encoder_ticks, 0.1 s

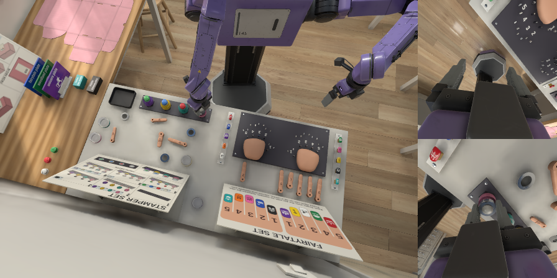R joints 156 -17 -4 125 -160 41 99, 412 -230 60, 0 0 -100, 74 -67 0, 38. L joints 155 72 36 124 74 108 -147, 400 309 165, 0 0 -100, 41 -91 0, 94. Torso joints 650. Base. Camera 826 -157 984, -29 -3 -96, -3 100 -3
3826,1850,2005,3470,233,2516,3174,38,3807,2872,2463,3461,2890,3278,371,94,650,0,0,2048

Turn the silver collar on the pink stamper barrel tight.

3822,1816,1991,3469,282,2536,3553,0,3807,2871,2463,3461,2890,3278,371,94,650,0,0,2048
